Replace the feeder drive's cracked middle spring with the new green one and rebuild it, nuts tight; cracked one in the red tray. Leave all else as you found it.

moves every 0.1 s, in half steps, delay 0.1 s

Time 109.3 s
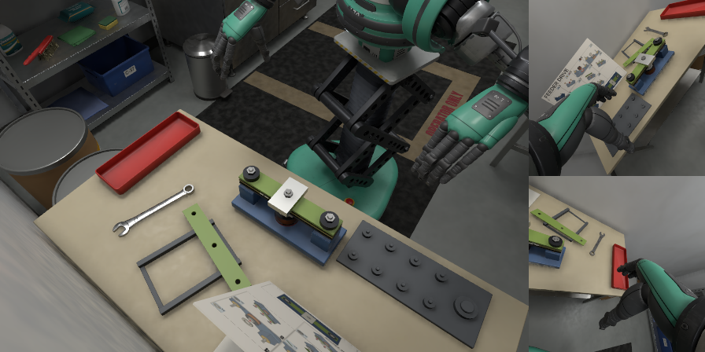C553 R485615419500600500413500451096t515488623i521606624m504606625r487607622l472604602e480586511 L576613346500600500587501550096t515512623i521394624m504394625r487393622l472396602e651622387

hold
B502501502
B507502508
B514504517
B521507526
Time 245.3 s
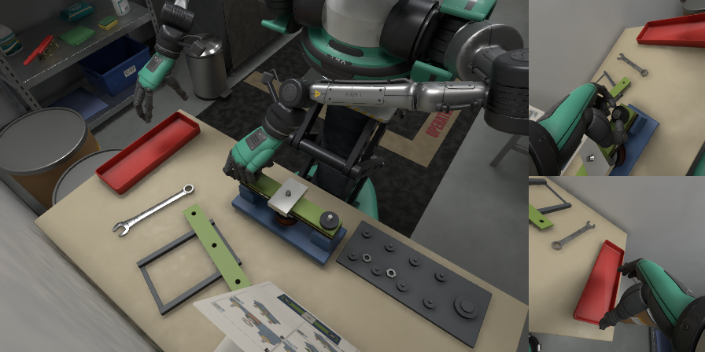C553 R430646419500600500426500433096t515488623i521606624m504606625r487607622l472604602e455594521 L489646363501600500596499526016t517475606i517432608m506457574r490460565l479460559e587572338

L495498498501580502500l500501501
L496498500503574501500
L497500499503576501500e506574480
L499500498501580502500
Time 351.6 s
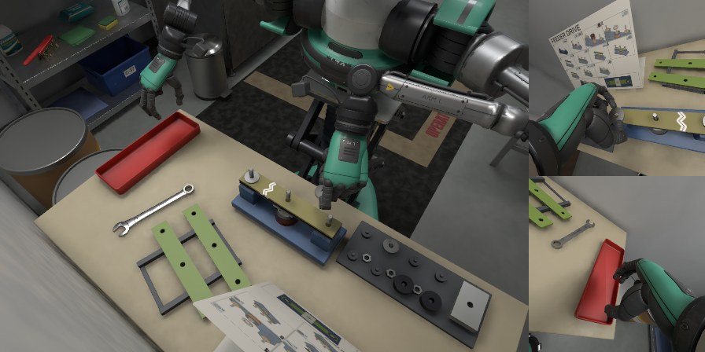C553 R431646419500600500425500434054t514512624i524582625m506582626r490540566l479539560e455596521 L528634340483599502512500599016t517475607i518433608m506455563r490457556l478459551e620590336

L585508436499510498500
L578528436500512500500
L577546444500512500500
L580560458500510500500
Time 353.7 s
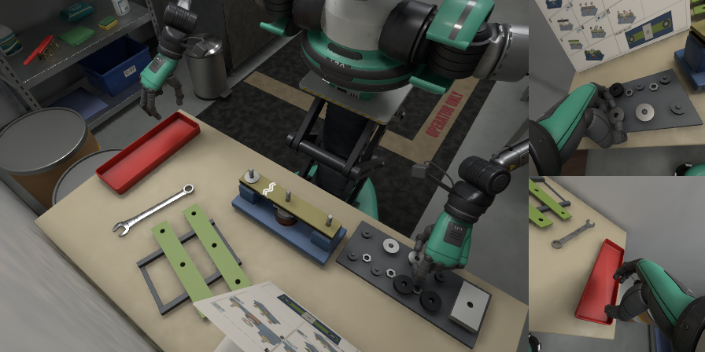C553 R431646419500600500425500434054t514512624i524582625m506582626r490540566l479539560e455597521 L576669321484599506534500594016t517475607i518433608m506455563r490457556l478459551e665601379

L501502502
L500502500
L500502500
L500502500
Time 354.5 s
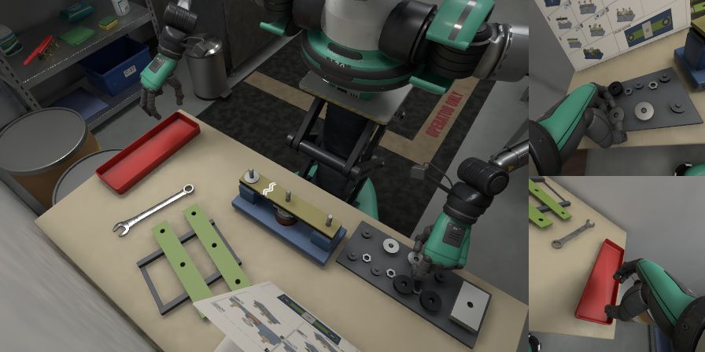C553 R431646419500600500425500434054t514512624i524582625m506582626r490540566l479539560e455597521 L576670321484599506534500594016t517475607i518433608m506455563r490457556l478459551e665601379

L500502500
hold
L500502500
L500502500
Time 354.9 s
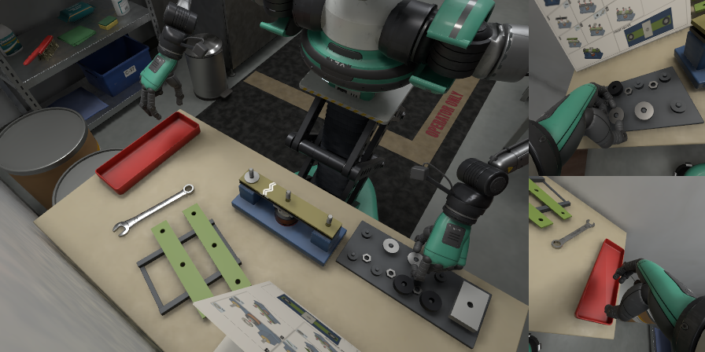C553 R431646419500600500425500434054t514512624i524582625m506582626r490540566l479539560e455597521 L576670321484599506534500594016t517475607i518433608m506455563r490457556l478459551e665601379

L500502500
L500502500
L500500500
hold
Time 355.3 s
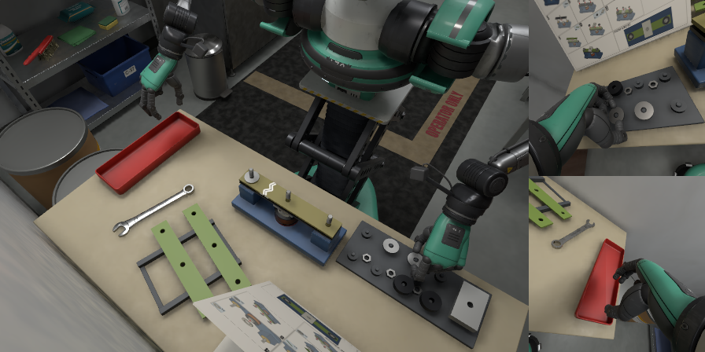C553 R431646419500600500425500434054t514512624i524582625m506582626r490540566l479539560e455597521 L576671321484599506534500594016t517475607i518433608m506455563r490457556l478459551e665601379

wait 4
Lt500491496i501509496
Lt500496498i500504498
Lt500501500i500499500
hold
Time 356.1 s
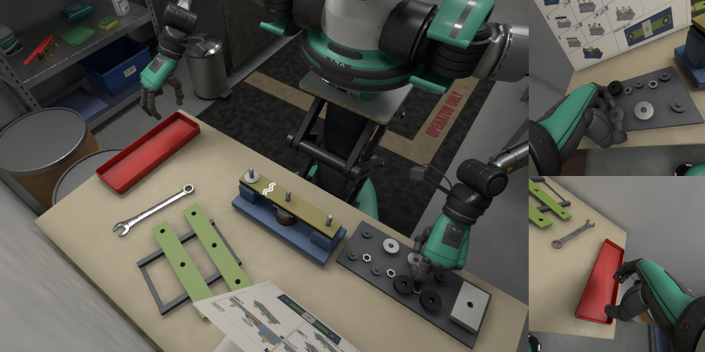C553 R431646419500600500425500434054t514512624i524582625m506582626r490540566l479539560e455597521 L576671321484599506534500594016t517475607i517433608m506455563r490457556l478459551e665601379

Lt500503500i500498500
L501494502t500503500i500497500
L499472503t499503500i499495500m500501505r500502503l500501503
L494446501m500502507r500502506
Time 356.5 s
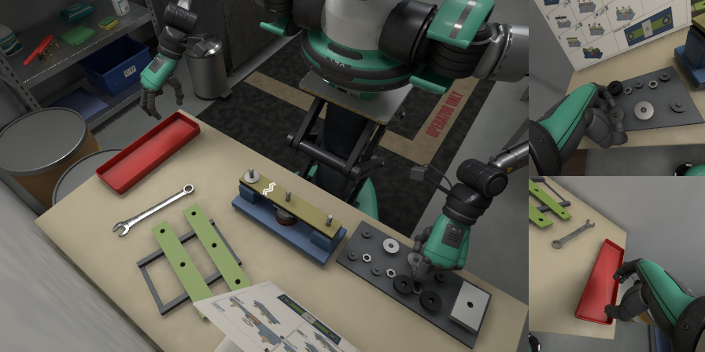C553 R431646419500600500425500434054t514512624i524582625m506582626r490540566l479539560e455597521 L576670321484599506534500594019t517477607i517431608m506455563r490457556l478459551e665601379

L471428496500498500500m500501509r500502506l501502504
L447422492500494500500m500500506r500500503l501501504
L428424497500492500500m500499504r500500502l500500503
L420430505500490500500i500501499m500500502r500500502l500500503
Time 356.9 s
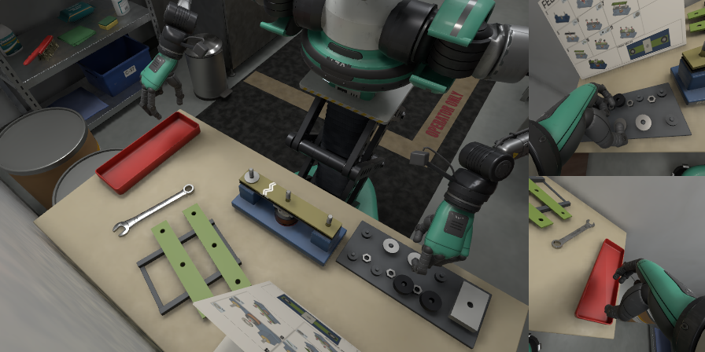C553 R431646419500600500425500434054t514512624i524582625m506582626r490540566l479539560e455597521 L570657321484599505532500595022t516479607i517427608m506457572r490460562l479461556e664601376

L418432514500490500500m500500502r500500502
L421432524500490500500r500500502
L420438538500492500500r500500502l501500501
L421446548500492500500
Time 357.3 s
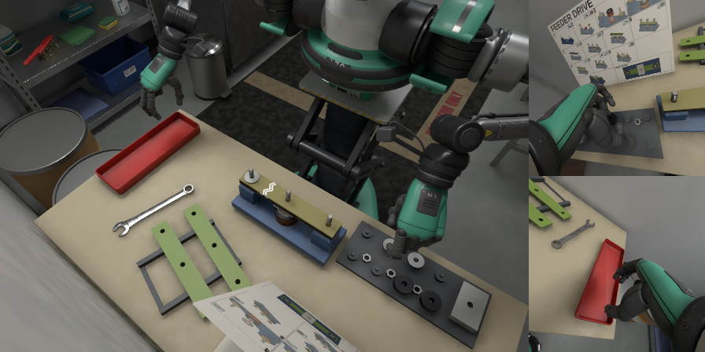C553 R431646419500600500425500434054t514512624i524582625m506582626r490540566l479539560e455597521 L552641324483599504524500597022t516479607i517428607m506457574r490460565l478461559e649598354

L419466558500490500500e409468424
L421482566500490500500
L423494572499490498500
L422500574500490500500
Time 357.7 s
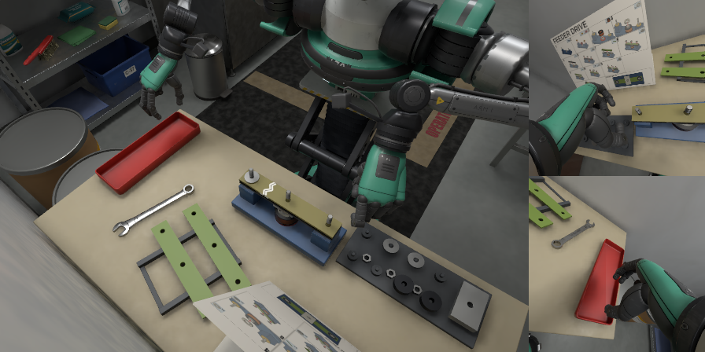C553 R431646419499600500425500434054t514512624i524582625m506582626r490540566l479539560e455596521 L535634337483599503517500599022t516479607i517428607m506457574r490460566l479461559e627592339

L415500564500490500500e368472459
L408500554500492500500
L403498548500492500500
L401500549500490500500
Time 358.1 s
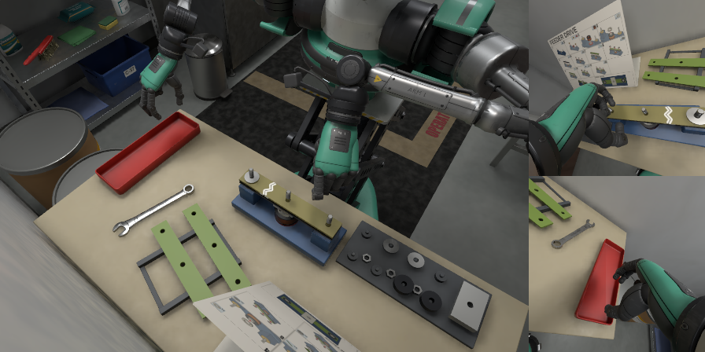C553 R431646419499600500425500434054t514512624i524582625m506582626r490540566l479539560e455596521 L517634349484599501510501599022t516479607i517428607m506457574r490460566l479461559e599587333

L401500549501490502500e369472518
L404502550501490502500e379462530
L412508544500492500500e396482532
L427520537500494500500e414504529
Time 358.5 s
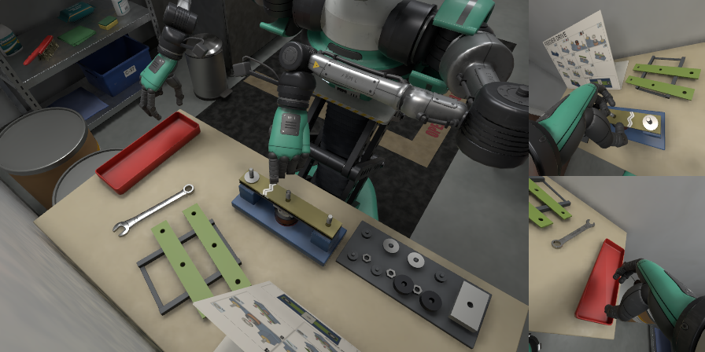C553 R431646419500600500425500434054t514512624i524582625m506582626r490540566l479539560e455597521 L499635358483599500503500600022t516479607i517428607m506457574r490460566l479461559e578583336

L457536522501496502500e449516518
L484540508e480518505
L500530500e496512500
Le500502500
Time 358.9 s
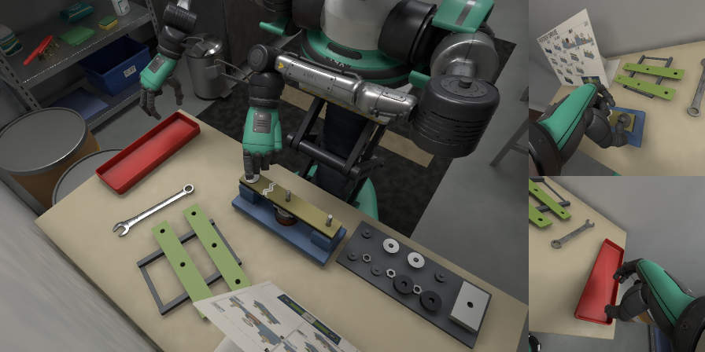C553 R431646419500600500425500434054t514512624i524582625m506582626r490540566l479539560e455597521 L488641363484599500500500600022t516479607i517428607m506457574r490460566l479461559e566585340

hold
hold
hold
L502500499
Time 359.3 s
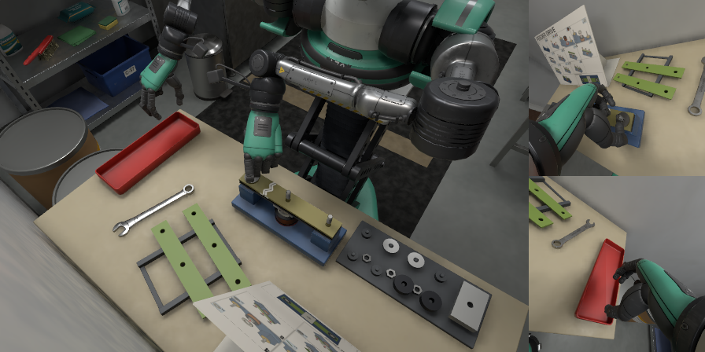C553 R431646419500600500425500434054t514512624i524582625m506582626r490540566l479539560e455597521 L488642363483599500500500600022t516479607i517428607m506457574r490460566l479461559e566585340

L502504499
L500522500
L500542500
L500548500
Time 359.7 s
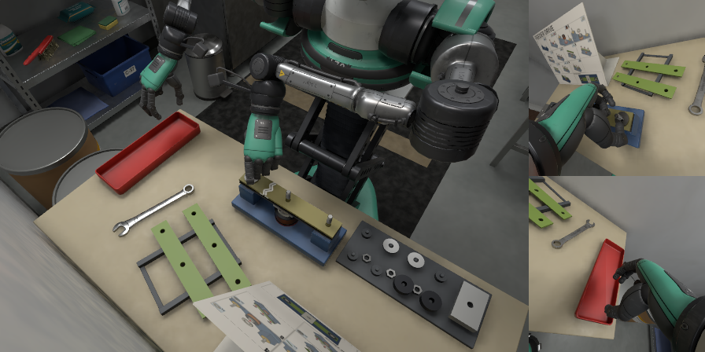C553 R431646419500600500425500434054t514512624i524582625m506582626r490540566l479539560e455597521 L489645363483599500500500600022t516479607i517428607m506457574r490460566l479461559e566586340

L500540500
L501524502
L501508502
hold
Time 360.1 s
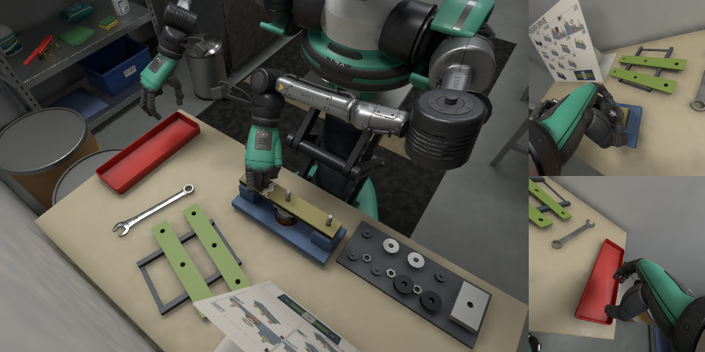C553 R431646419500600500425500434054t514512624i524582625m506582626r490540566l479539560e455597521 L488652363483599500500500600021t516478606i517428607m506456574r490460566l479461559e565590340

hold
Lt500498500i500502500
Lt501495500i501505500
hold
Li501504500
Lt500501500i500501500
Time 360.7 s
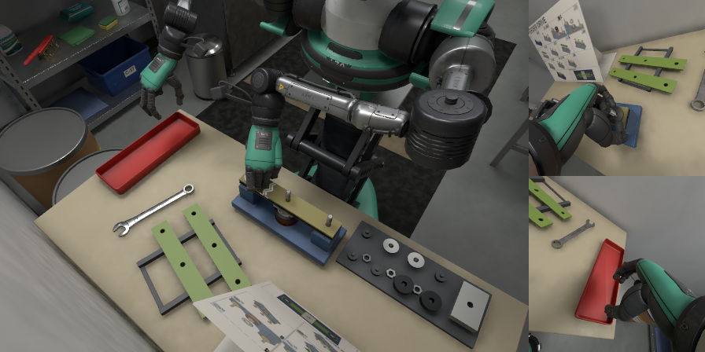C553 R431646419500600500425500434054t514512624i524582625m506582626r490540566l479539560e455597521 L489652363483599500500500600016t517475606i517431608m506456574r490460566l479461559e565590340

Lt500497499i500504498m500500498r500500498l500500499
Lt500493498i501508497m500500497r500500497l500500497
Lt500492498i501508497m500500497
Lt501491498i502510497m500500497r500500497
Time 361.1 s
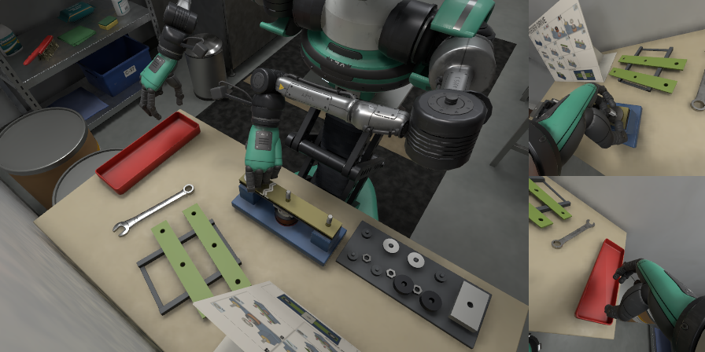C553 R431646419500600500425500434054t514512624i524582625m506582626r490540566l479539560e455597521 L489652363483599500500500600016t517475606i517432607m506456572r490460563l479461557e565590340

L500500500m500500497r500500497l501499498
L500496500m500500497l501499498
L500490500t500491497m500500497r500500497l500499498
L500482500
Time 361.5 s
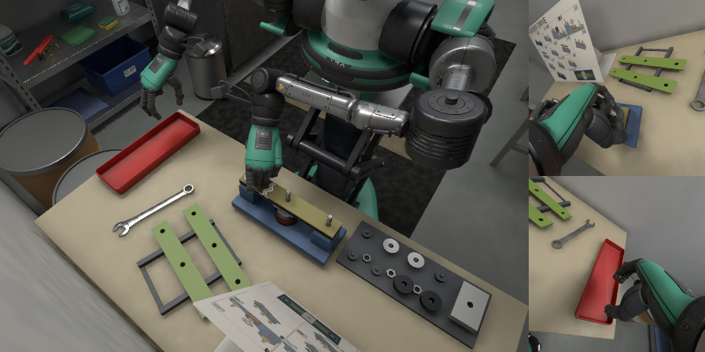C553 R431646419500600500425500434054t514512624i524582625m506582626r490540566l479539560e455597521 L489652363483599500500500600015t518475607i518433608m506456569r490460560l479460555e565590340

L500478500t500489496i501510496m500500497r500499497l500500498
L500478500t500492497i501507497m500500497l500499498
L500478500t499495498i500505498m500500497
L500476500m500499498r499499499l500499498
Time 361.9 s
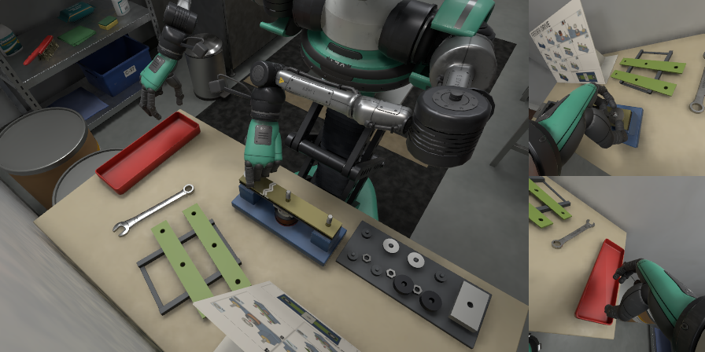C553 R431646419500600500425500434054t514512624i524582625m506582626r490540566l479539560e455597521 L488647363483599500500500600015t518475607i518433608m506456565r490459557l478459552e565588340

L500464500500502500500l500500499e504478503
L504454498r500498499e511474499
L524448489500504500500e535472490
L548452475500506500500
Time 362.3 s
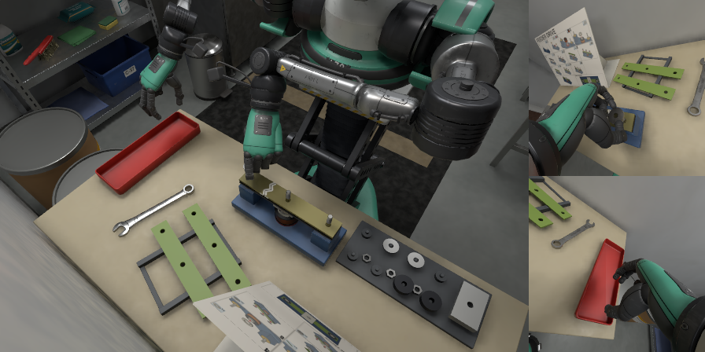C553 R431646419500600500425500434054t514512624i524582625m506582626r490540566l479539560e455597521 L490639363483599501502500600016t517475607i517433608m506455564r490457556l478459551e568584339

L572466461500508500500
L590490453500508500500t500495498
L598498449500508500500t500494497i501507497e623504479
L598500449499506498500t500493497i501508497m500500499
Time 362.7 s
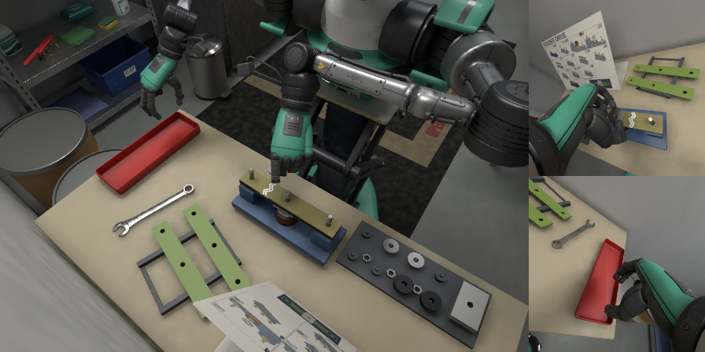C553 R431646419500600500425500434054t514512624i524582625m506582626r490540566l479539560e455596521 L507635353483598501508500600016t517475607i517433608m506455564r490457556l478459551e590583334

L596498450499506498500t500492497
L596502450501506497500t501491497i502509496
L593500445502508499500t501490496i502510495
L590500438500508500500
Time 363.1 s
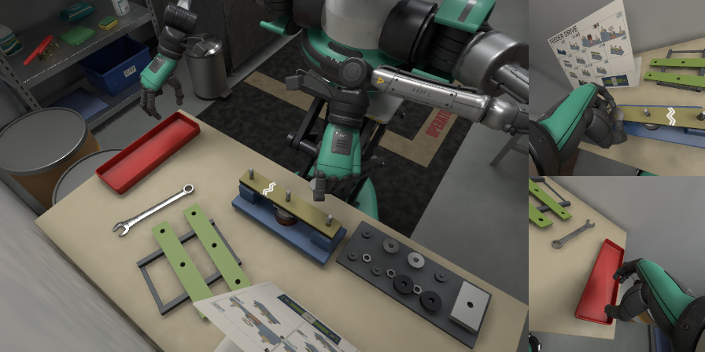C553 R431646419500600500425500434054t514512624i524582625m506582626r490540566l479539560e455596521 L525635344483599502512500599015t517475607i517433608m506455563r490457556l478459551e611586335

L586500433500506500500t500489496i501511496
L582504430500506500500
L581516433499506498500
L584532438499506498500
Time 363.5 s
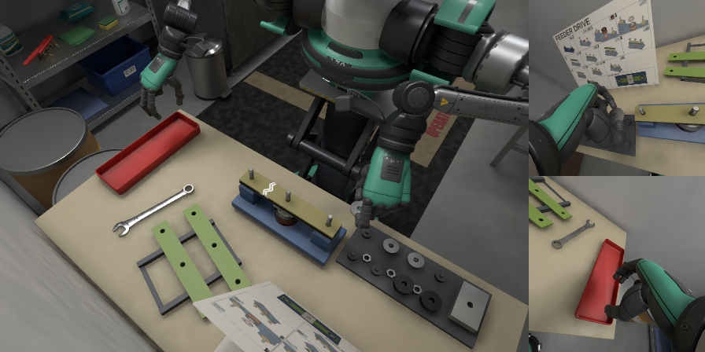C553 R431646419500600500425500434054t514512624i524582625m506582626r490540566l479539560e455596521 L545636328483599503518500598015t517475607i517433609m506455563r490457556l478459551e643595348

L587544450500506500500
L588550461500506500500e577534592
L589554473500506500500e569532594
L590554480498508501500e557528597
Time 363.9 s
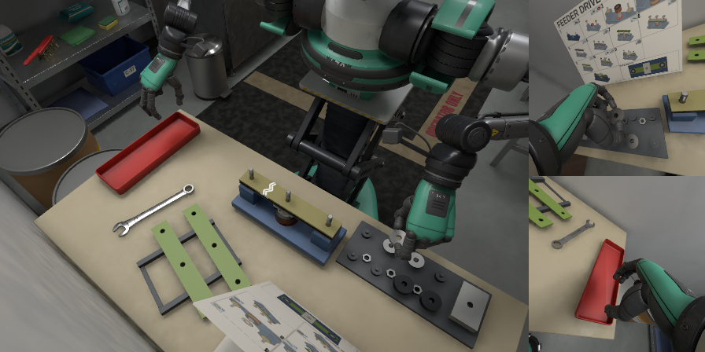C553 R431647419500600500425500434054t514512624i524582625m506582626r490540566l479539560e455597521 L563647320484599504522499597015t517475607i517433609m506455563r490457556l478459551e659602367

L589554482498508501500e548520597
L588556480500506500500e537510587
L581560475500506500500e522504565
L569560472499506498500e514502544
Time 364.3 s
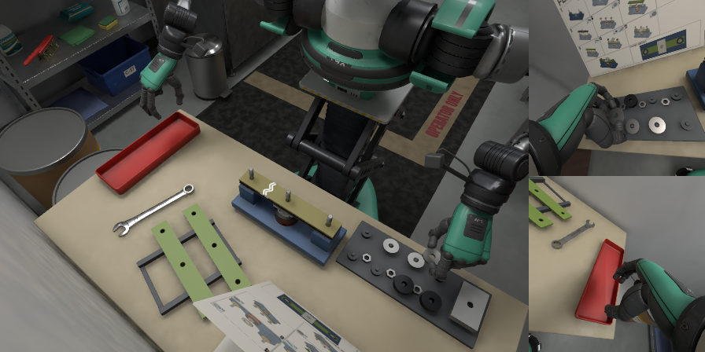C553 R431646419500600500425500434054t514512624i524582625m506582626r490540566l479539560e455596521 L581658315484599505528500596015t517475607i517433609m506455563r490457556l478459551e667604384

L541556479
L515546490
L504530500500500500500
Lt500492497i501508496r499500499
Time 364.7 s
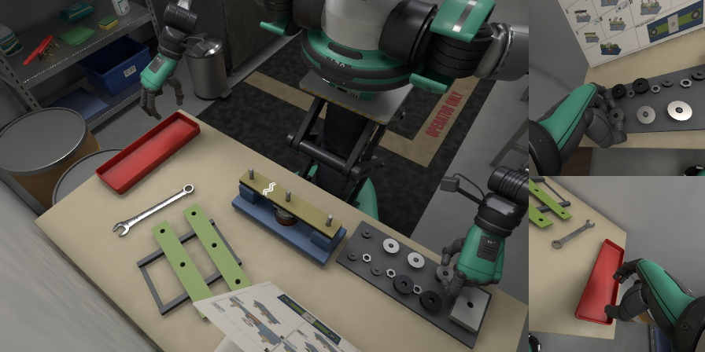C553 R431646419500600500425500434054t514512624i524582625m506582626r490540566l479539560e455596521 L587668312484599505529500596015t517475607i517433609m506455563r490457556l478459551e667604386

Lt500495498i501506497
hold
Lr500500501
Lm500500501
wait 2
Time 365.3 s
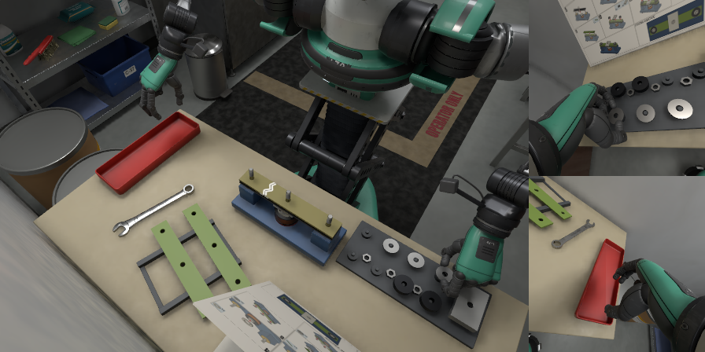C553 R431646419500600500425500434054t514512624i524582625m506582626r490540566l479539560e455596521 L587668313484599505529500596015t517475607i517433608m506455564r490457557l478459551e667604386

L498500501
L497504499
L497504499
hold
L500502500
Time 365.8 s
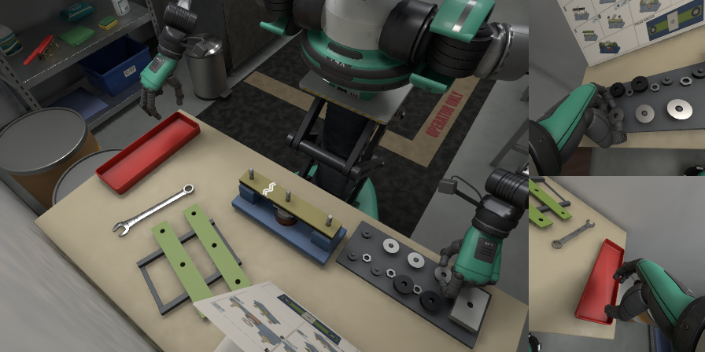C553 R431646419500600500425500434054t514512624i524582625m506582626r490540566l479539560e455596521 L587669313484599505529500596016t517475607i517433608m506455564r490457557l478459551e667604386

hold
L501502502
hold
L500502500
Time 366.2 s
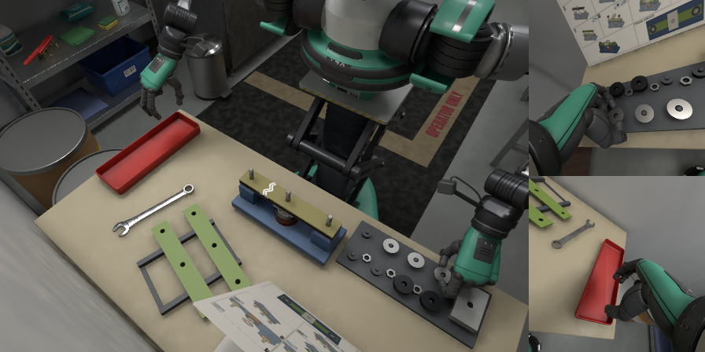C553 R431646419500600500425500434054t514512624i524582625m506582626r490540566l479539560e455596521 L587670313484599505529500596016t517475607i517433608m506455564r490457557l478459551e667604386

L500502500
L500502500
L500502500
L500502500
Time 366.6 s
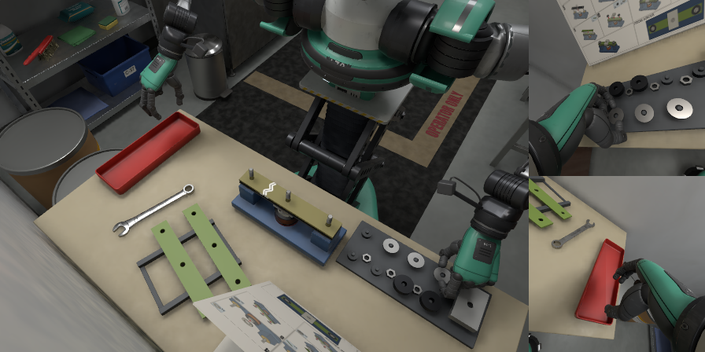C553 R431646419500600500425500434054t514512624i524582625m506582626r490540566l479539560e455596521 L587670313484599505529500596016t517475607i517433608m506455564r490457557l478459551e667604385

L500502500
L500502500
L500502500
L500502500
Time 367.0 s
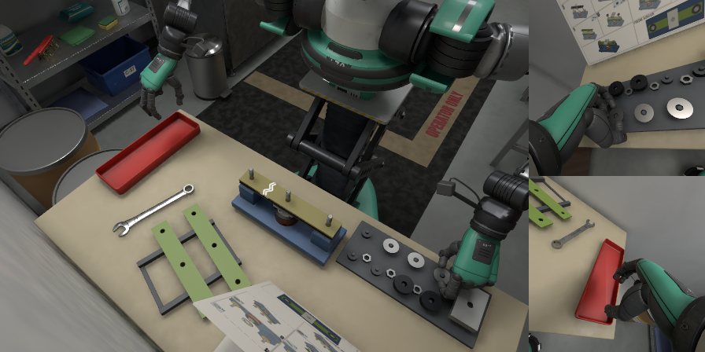C553 R431646419500600500425500434054t514512624i524582625m506582626r490540566l479539560e455596521 L587670313484599504529500596016t517475607i517433608m506455564r490457557l478459551e667604385

L500500500
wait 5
R520494482500498500500 Lt500496498i501504498
R542488462 Lt500499500i500501500
R559484443500496500500 Lt500501500i500499500
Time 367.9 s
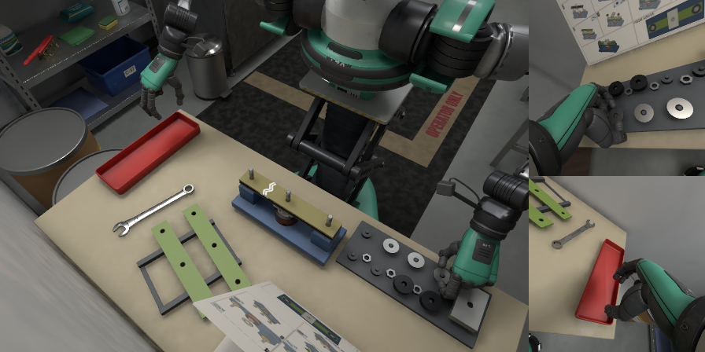C553 R432646418500600500425500434054t514512624i524582625m506582626r490540566l479539560e454597520 L586670313484599505529500596016t517475607i517433608m506455564r490457557l478459551e667604385

R569484432500494500500 Lt500502500i500498500
R577482428500494500500 Lt500503500i500497500
R579480429500494500500 L500496500t499505500i499494500m500501504r500500502l500501501
R578478430500494500500 L501476502i499495499m500501507r500502506l501502505
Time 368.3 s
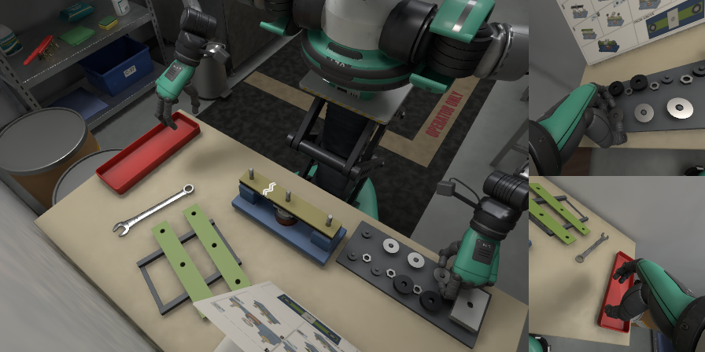C553 R446643405500600500427500432054t514512624i524582625m506582626r490540566l479539560e443599505 L587671313484599505529500596018t517476607i517431608m506455564r490457557l478459551e667604385

R578480430500494500500e465504379 L498452501500502500500t500502499m500501507
R578480430500494500500e475496377 L483434497497506495500m500500506r500501503
R578480430500494500500 L466426494497512488500m500500504r500500502l500500502
R579482427502492499500 L455428493494516483500r500500502l500500502
